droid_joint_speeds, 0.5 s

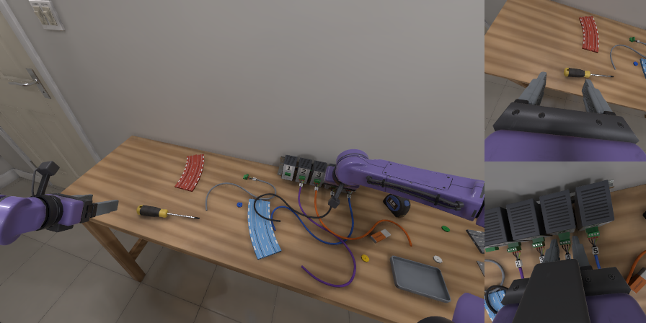R joints 133 80 33 112 -98 -74 95, 518 -461 863, 41 -28 -87, -57 -82 0, 28. L joints 93 77 87 119 63 54 4, 560 251 963, 62 -34 -71, -48 -88 0, 70. Torso joints 693. Base. Camera 130 -22 1416, 72 -20 -67, -27 -96 0

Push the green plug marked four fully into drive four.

[0.00, -0.03, 0.00, -0.05, 0.26, -0.04, -0.13, 0.73, 0.00, 0.00, 0.00, 0.00, 0.00, 0.00, 0.00, 0.25, 0.001, 0.000, 0.000, -0.002]
